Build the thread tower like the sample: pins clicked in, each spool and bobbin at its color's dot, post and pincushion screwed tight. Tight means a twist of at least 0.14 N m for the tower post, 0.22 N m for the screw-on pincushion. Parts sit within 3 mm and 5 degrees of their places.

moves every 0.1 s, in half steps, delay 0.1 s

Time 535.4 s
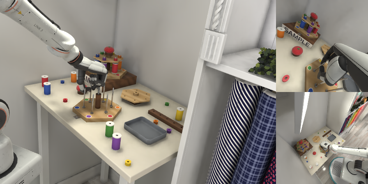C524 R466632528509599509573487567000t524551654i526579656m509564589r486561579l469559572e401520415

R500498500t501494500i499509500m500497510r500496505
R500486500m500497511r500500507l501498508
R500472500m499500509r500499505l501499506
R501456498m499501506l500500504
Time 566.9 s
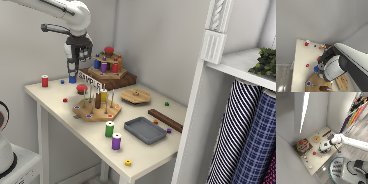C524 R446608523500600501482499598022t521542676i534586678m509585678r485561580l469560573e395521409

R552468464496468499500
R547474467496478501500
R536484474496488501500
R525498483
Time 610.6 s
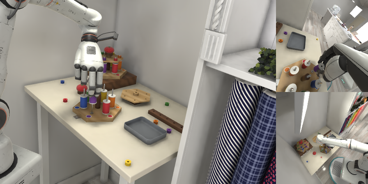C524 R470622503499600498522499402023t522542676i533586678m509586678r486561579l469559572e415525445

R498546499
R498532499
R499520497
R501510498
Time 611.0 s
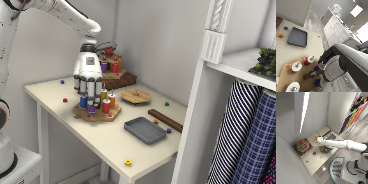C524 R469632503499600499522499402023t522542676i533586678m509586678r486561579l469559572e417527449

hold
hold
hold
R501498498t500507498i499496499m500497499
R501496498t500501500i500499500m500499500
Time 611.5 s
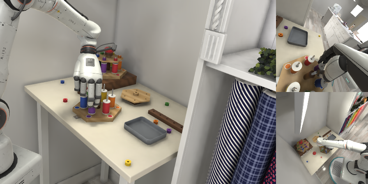C524 R470633503499600499522499402022t522542676i533586678m509585678r486561579l469559572e417527449

Rt500499500i500501500m500501500
Rt500499500i500502500m500502500
Rt500499500i500502500m500502500
Rt500498500i500503500m500503500
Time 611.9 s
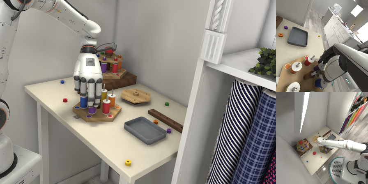C524 R470633503499600499522499402027t521539677i534587678m509587678r486561579l469559572e417527449

Rt500494500i500508500m500509500r500498505l501498505
Rt500501500i500502500m500503500l500498504
R499488497500498500500t500497500i500506500m500506500r500497509l501497508
R498472499500496500500t500497500i500506500m500505500r500499506l501499504
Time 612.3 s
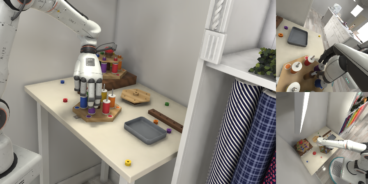C524 R470632503499600499522499402035t521537677i534593678m509593678r486559584l469557576e417526448

R502450501500488500500t500497500r500500505
R505432504500478500500r500500503l500500502
R515424518500470500500r500500503
R531428533500466500500r500500503l500500502
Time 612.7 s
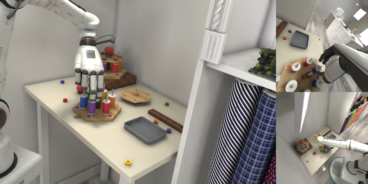C524 R470622504499600499531499405044t521534677i534599678m509599678r486558590l469556580e414525444

R545452550500466500500r500499502l501500502
R555480564500464500500l501500502
R559506570501464498500l501500502
R563518571503464499500l500499502
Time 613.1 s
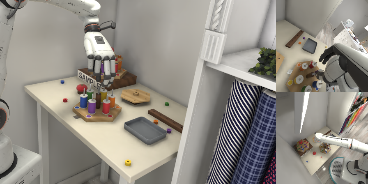C524 R479612514498600498555500416044t521534677i534599678m509599678r486557593l470556583e415526447

R562526568503464499500
R563528566503464497500
R560528568505464497500
R560528568505464497500
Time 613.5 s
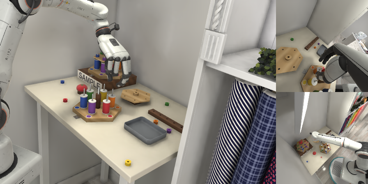C524 R494618531499600498577500437044t521534677i534599678m509599678r486557593l469555585e422532459

R561530566505464497500
R559530565505464497500
R556528560505468497500
R550528554505472497500
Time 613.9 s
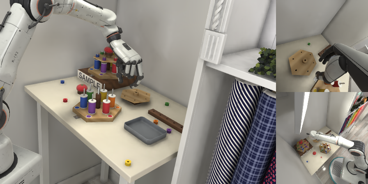C524 R505623544499600498590500457044t521534677i534599678m509599678r486557593l469555585e426537464

R541526543505480497500
R535522534
R522520524
R512518514
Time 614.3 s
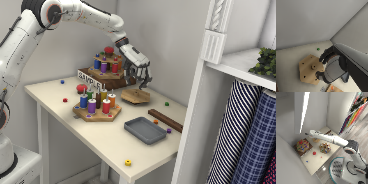C524 R515629555499600499595500470044t521534677i534599678m509599678r486557593l469555585e432544471

R504512506
hold
R501498498
hold
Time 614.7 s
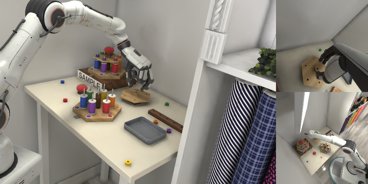C524 R516632556500600500595500470044t521534677i534599678m509599678r486557593l469555585e433545472

R501498498500500500500
hold
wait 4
R496514499500500494500t500504500i500496500m500496500
R494530500501500490500t500505500i500495500m500495500
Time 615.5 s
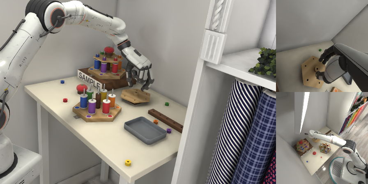C524 R517632556501600500595499470044t521534677i534599678m509599678r486557593l469555585e433545472

R492536499500500494500t500505500i500495500m500495500
R497528497t500504500i500495500m500494500
R501518498t500504500i500495500m500495500
R501512498t500504500i500495500m500494500
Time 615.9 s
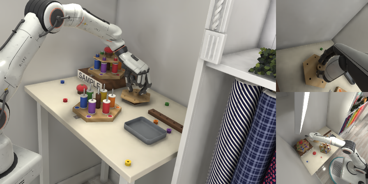C524 R516638557505600500595496470032t522540677i534593678m509592678r486557593l469555585e432546473

R499506497t500504500i500495500m500494500
Rt500504500i500495500m500494500
Rt500505500i500495500m500499500
Rt500506500i500501500m500500499
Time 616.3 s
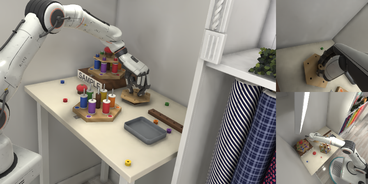C524 R516640557504600500595496470022t522543677i534587678m509586679r486557593l469555585e432546473

Rt500502500i500499500m500497499
Rt500510497i499494498m500492497r500500498l501501498
Rt501518494i498488496m500487495r500500496l501501496
Rt502525491i498486495m499486493r500500496
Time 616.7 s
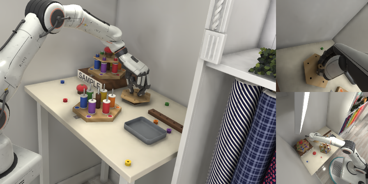C524 R516640557504600500595496470018t522546677i534585678m509585678r486557592l470556584e432546473

R499502497t502524492m499486494r500500496l501501496
R499486497r500500496l501501496
R499464496i497488496r500501496
R497434495501504498500t501523492i497489496r500501496l500501497
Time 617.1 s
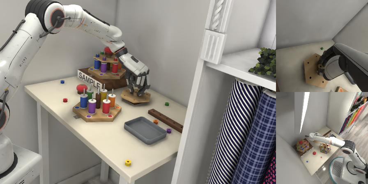C524 R516639557504600500595496470016t522547676i535584678m509584678r486557587l470557579e432546473

R490416491500508500500
R478406478500508500500r499501496l500501497
R462410462500508500500
R443428448500508500500r499501497l500501497
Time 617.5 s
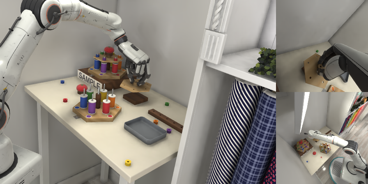C524 R513620553505600500594496465016t522547676i534584678m509584678r486558582l470558575e428539467

R428452437497508501500
R420474428497510501500m500487495r500502499
R419486425499510502500
R418494423499510502500r500502499
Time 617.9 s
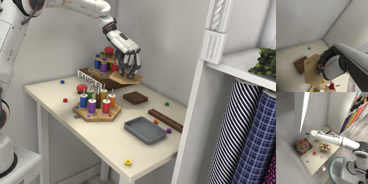C524 R500611542505600501592495460016t522547676i534584678m509584678r486559580l469559573e420531456

R419496425497508501500
R427500432497508503500
R439502442497508503500
R450504452
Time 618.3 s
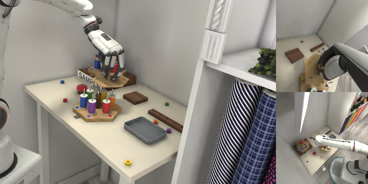C524 R483610526506600501589495454016t522547676i534584678m509584678r486561580l469559572e411523441

R458506461
R473510474
R485512487
R496510494
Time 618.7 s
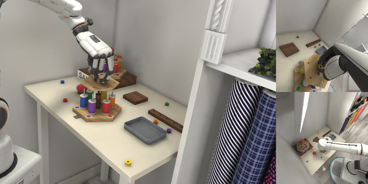C524 R474612518505600500588496453016t522547676i534584678m509584678r486561580l469559572e407521433

hold
hold
hold
hold
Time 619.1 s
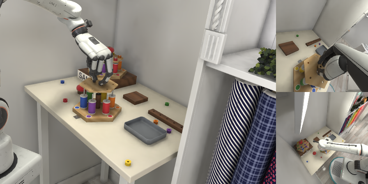C524 R474613517504600499588496453016t522547676i534584678m509584678r486561580l469559572e407521434

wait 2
R501504498499498502500
R503512499499496504500
R503514499499496502500
R501510498
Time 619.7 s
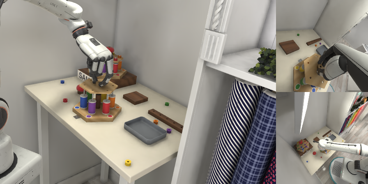C524 R474615518503600499589497454016t522547676i534584678m509584678r486561580l469559572e408522434

R499508497
R499510497
R501510498
R500510500
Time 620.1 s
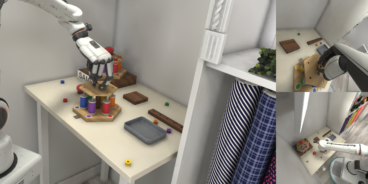C524 R474618517503600499589497455016t522547676i534584678m509584678r486561580l469559572e408522435

hold
hold
hold
hold
R501506498
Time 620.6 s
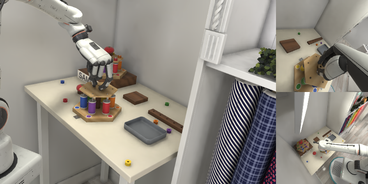C524 R474618518503600499589497455016t522547676i534584678m509585678r486561580l469559572e408522435

R501516498
R501518498500498500500
R499514497500496500500
R499510497500496500500
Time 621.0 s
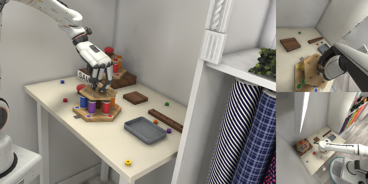C524 R474622518503600499590497456016t522547676i534584678m509584678r486561580l469559572e408522436

R501508498
R501504498
hold
hold
Rt500512496i499495498m499493497
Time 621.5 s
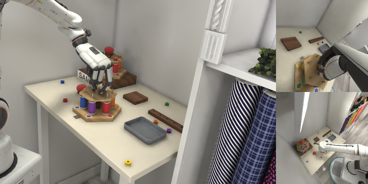C524 R474623517503600499590497457018t522545677i534585678m509585679r486561580l469559572e408522436

Rt500499500i500499500m500499500
Ri500501500m500501500
Rt500499500i500502500m501502500
Rt500499500i500502500m500502500
R500498500t500498500i500503500m500503500
Rt499491500i499509500m500510499r500500504l500498504
Rt499490500m500510499r500498505
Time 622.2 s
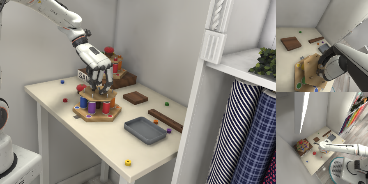C524 R474623518503600499590497457024t522543677i534588678m509588678r486561580l469559572e408522436

Rt499494500i500505500m500505500r500497510l501496505
R501486498l501499506
R501468498t500501500r500500505l501499505
R501458498t500502500r500500503l500501504
